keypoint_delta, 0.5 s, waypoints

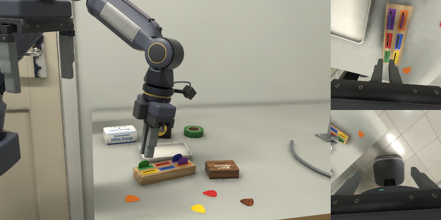R -195 112 527, 0 100 0, -39 0 -92, 110. L -34 313 697, -16 98 -9, 45 -1 -89, 12. Camera 378, 1 29 96, 100 -2 0

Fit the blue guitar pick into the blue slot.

R500500500 L577500538484496492484496492
